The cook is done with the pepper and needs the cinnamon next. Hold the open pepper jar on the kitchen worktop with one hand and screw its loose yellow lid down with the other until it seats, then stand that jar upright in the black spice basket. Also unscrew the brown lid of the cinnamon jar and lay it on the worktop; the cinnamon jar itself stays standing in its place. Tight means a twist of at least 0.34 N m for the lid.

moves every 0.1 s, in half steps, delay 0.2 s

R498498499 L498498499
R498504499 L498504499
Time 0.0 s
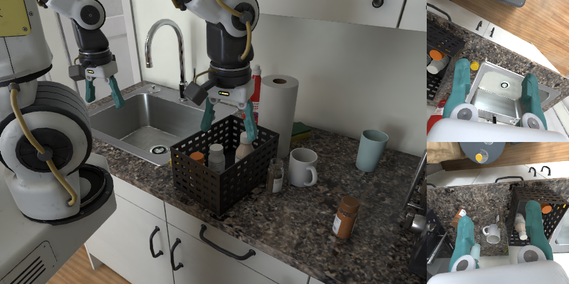C532 R504569370500600500408500539072e443479338 L433577418500600500408500539072e377482383

R498518499e500518500 L498518499e500518500
R496536499e498536499 L497536498e500536500
R496548499e500548500 L496550499e500548500
R498550499e503546502 L497552501e503546502
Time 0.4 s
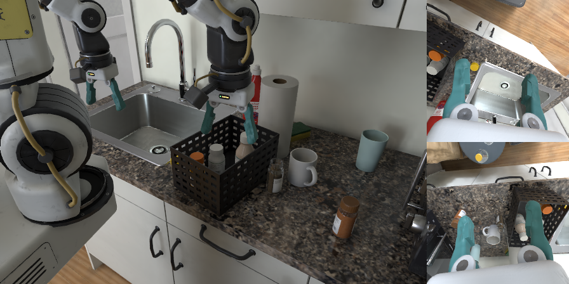C532 R504572370500600500408500539072e443480338 L433579417500600500408500539072e377483383

R498550499e503546502 L498550499e503546502
R498540499e497544498 L498540499e497544498
R497524498e491540496 L497524498e493536496
hold
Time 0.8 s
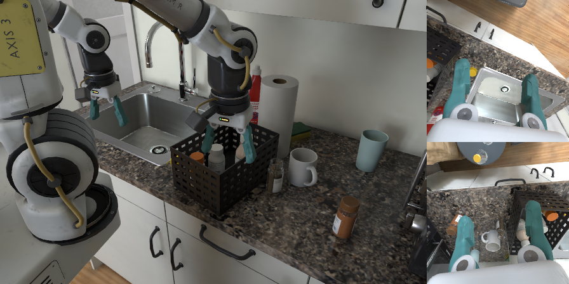C532 R504582370500600500408500539072e444489338 L433590418500600500408500539072e378492383

hold
hold
hold
hold
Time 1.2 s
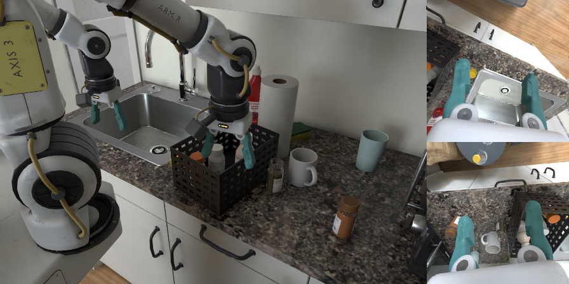C532 R503584370500600500408500539072e442494338 L433592417500600500408500539072e377497383

R501502506502504497490 L507502497501496496500
R507504512504510493500 L515504491499490490500
R515510524504518493500 L531506485498480484500
R525514535503528495500 L543510478497474479500
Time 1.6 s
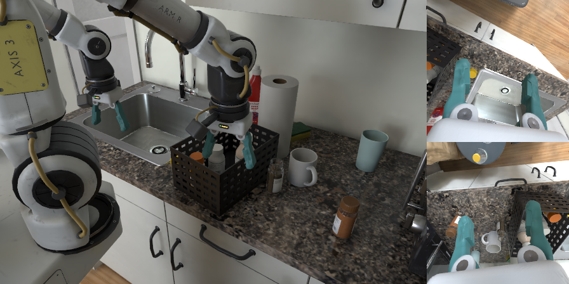C532 R504584371501600501409501541072e443494338 L434592417501600500407501538072e377497383

R531520544503534499500 L552512475495470475500
R534522546501538503500 L554514473493468474500
R534522546499540504500 L555512474490466475500
R533522548501542503500 L554512473488466475500
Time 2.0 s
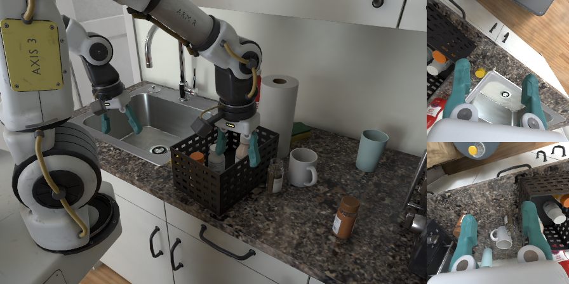C532 R509588378503600502418501557062e449494341 L443594413515599499403515520072e378497383

R532522547502542501500 L554510473488466475500
R532522547500542500500 L552510472486466477500
R532522547500542500500 L554510473485466476500
R532522547501542498500 L552512475484468477500
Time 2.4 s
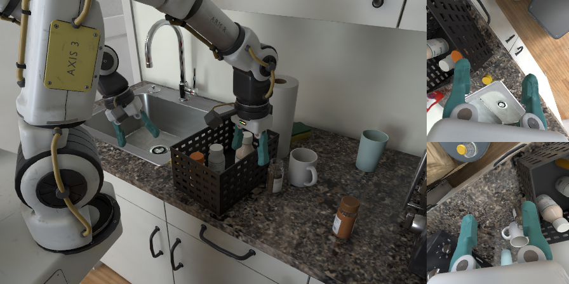C532 R517593387501600501438500578062e461497347 L454597408532595497405531496072e381498384

R533520545504542498500 L552510475484468477500
R531520544504542498500 L551510473483466479500
R531522544504542498500 L551510473481466478500
R531522544504542498500 L551510473480468480500
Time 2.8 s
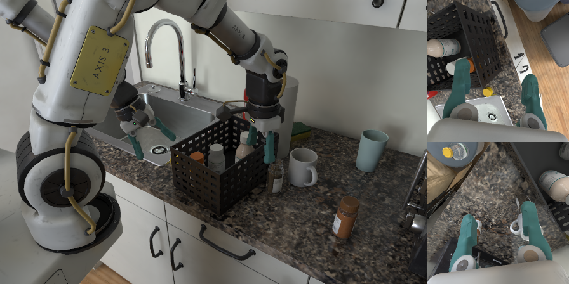C532 R524597397501600501463500593062e470502354 L465600403546589495414543471072e386500386

R529524543504542498500 L552510475483468479500
R529524543504542498500 L554510473483466479500
R527526544504540498500 L552510475483466479500
R528528542504540498500 L552510475480466480500
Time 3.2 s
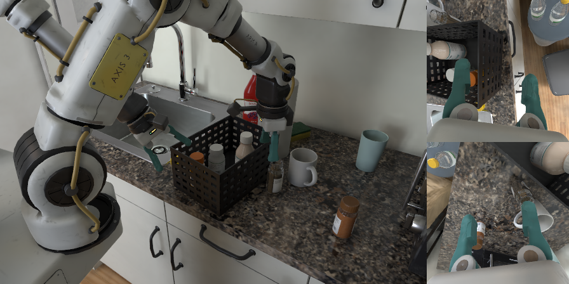C532 R530602406503600502491498600062e476508361 L476602398558581497430548448072e390504391

R526530541504540498500 L552508475481468478500
R525530538503540499500 L551506476481468478500
R519530529501534503500 L547504478484470477500
R511528519497526505500 L539504480486474481500
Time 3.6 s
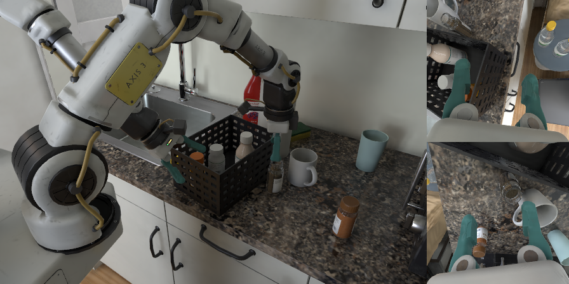C532 R536608414504600503518496598062e481515368 L487605393568573501450548428072e395512403

R503518509497514505500 L526502486490482486500
R499508502497506505500 L514500490495492492500
R497502498 L503498495499496494500
hold
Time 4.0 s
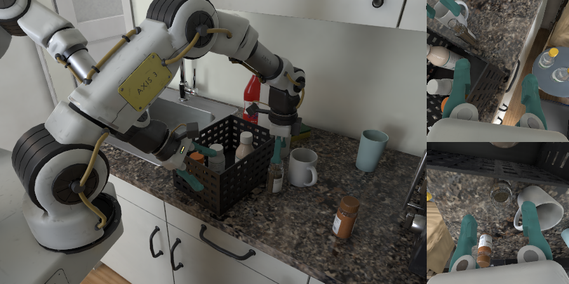C532 R539614418501600501534499594062e485523374 L494606390575566506467545417072e399522411

hold
L497498501
hold
hold
hold
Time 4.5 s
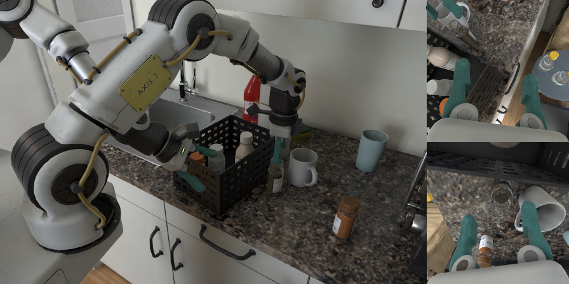C532 R539614418500600500534500594062e485524374 L494606390576565507469546417072e400523412

R494494498 L495496497
hold
hold
hold
R499506504
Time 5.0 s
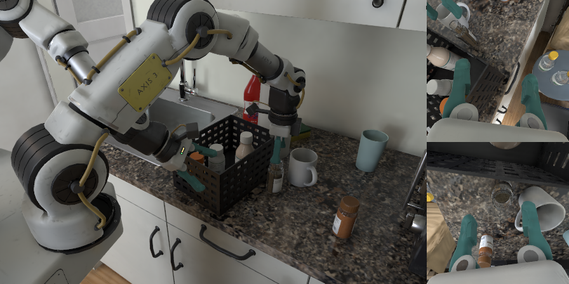C532 R538614418500600500534500594062e485523374 L494606389576564507469546417072e400523412

R500516507
R501532510
R502542508
R499544504
R497536501
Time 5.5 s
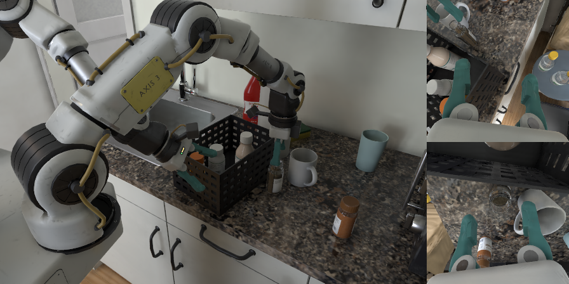C532 R539617419500600500534500594062e486526375 L494606389576564507469546417072e400523412

R497522498
R497510498 L496498499
hold
hold
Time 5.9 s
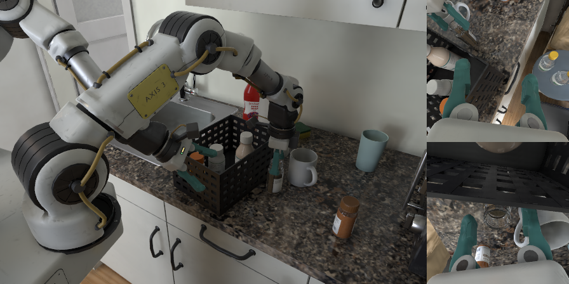C532 R539625420500600500534500594062e488530377 L494606389576565507469546417072e400523412

R498498499500500500460
R498498499500500500460
R497498498500500500460
hold
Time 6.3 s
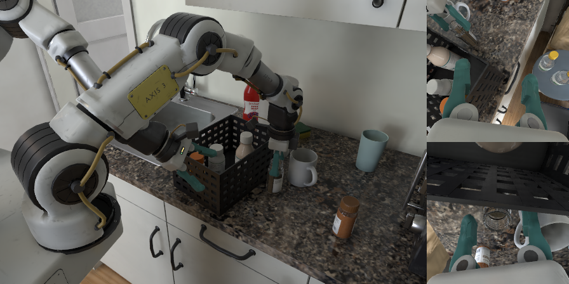C532 R539625420500600500534500594062e488531377 L494606390576564507469546417072e399523412

R496496499500500500460
R497498501500500500462
hold
hold
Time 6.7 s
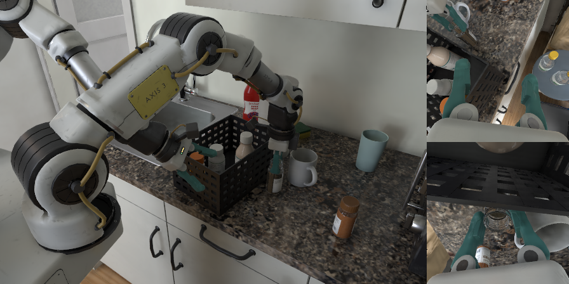C532 R539626420500600500534500594032e488531377 L494606390576565507469546417072e399523412

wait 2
Le504494491
Le508482474
Le509474461
R498496496 L499494497e509476461
R495488492501500498500 L506486494498496496500e506486476
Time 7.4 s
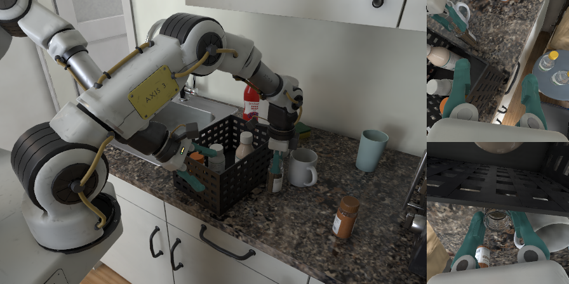C532 R539626420500600500534500594032e488531377 L494606390576564507469546417072e400521410

R492480483502500497500 L517474489494492491500e505496489
R484474459 L531456482488486482500e507504497
R478472431 L545444475485482476500
R471478405499500502500 L557446468483478472500
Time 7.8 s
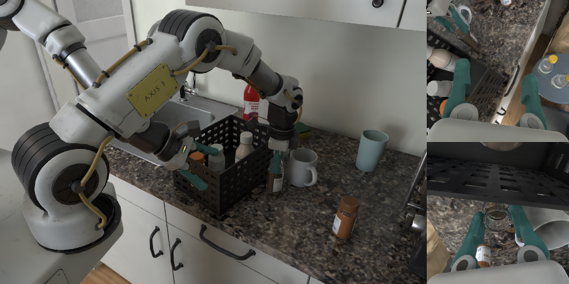C532 R539624419500600501534499594032e487528376 L496604389578563508472545415072e401518405

R468488391 L561464466481478471500
R467502393 L553500470479478470500
R471512405497502501500 L541534481480478468500
R478520435 L523562491482476469500
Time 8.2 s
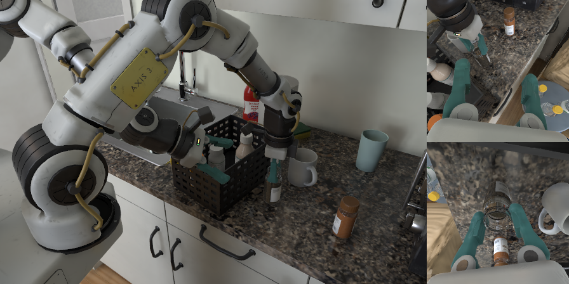C532 R534621402501600501534499594032e484517368 L507595383586550512492537408072e405522404

R485522461499502502500 L509578497482476469500
R492516483499502502500 L500584500482478469500
L497586501481478466500
L497586501482478465500
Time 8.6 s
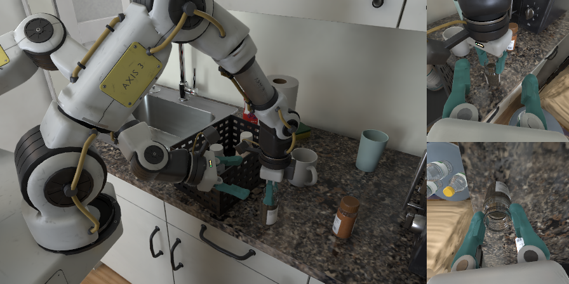C532 R530624388500600500535500594032e483514363 L513605381592534521513525404072e415540407

R496498499 L501588503484480466500
L512578508487484472500e518598462
L526562512491488480500e516580453
L543544518496494488500
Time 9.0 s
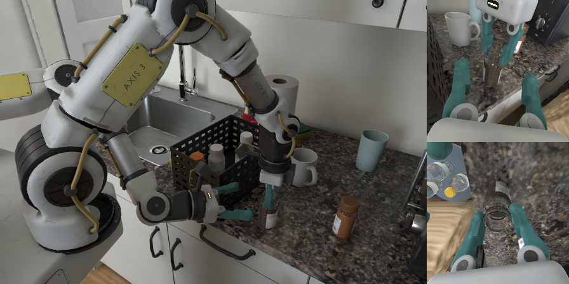C532 R530626387500600500535500593032e484514363 L514622381593516532531507405072e420563405

L554528523499498494500
L557516525
L554510523
L544506517
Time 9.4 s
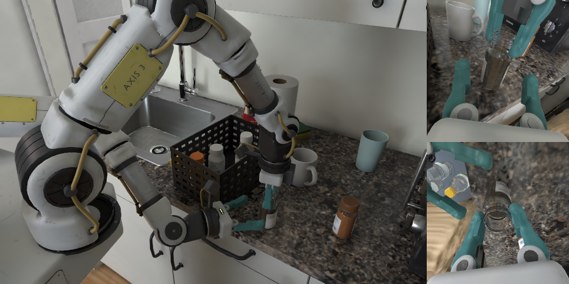C532 R530626387500600500535500593032e484514363 L523632385593508536536500407072e423576396

L532502514
L517500506
L507498504
hold
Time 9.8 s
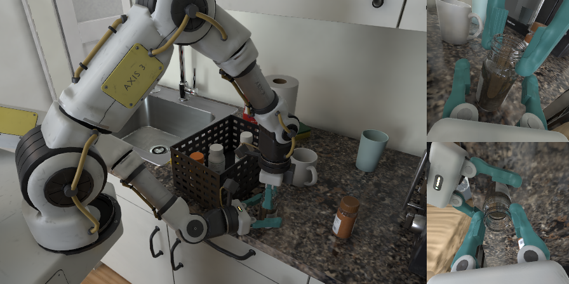C532 R530626388500600500535500594032e484514363 L532634389593508536537500407072e424582388

L497498501
L498498499500500500460
L497498498500500500460
L497498498500500500460
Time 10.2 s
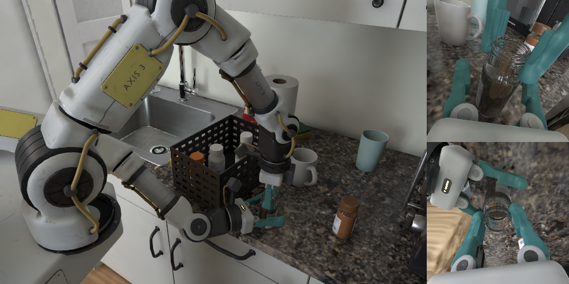C532 R530626388500600500535500593032e484514363 L534634389593508536536500407072e424583387

hold
L497498501500500500460
L496496499500500500460
hold
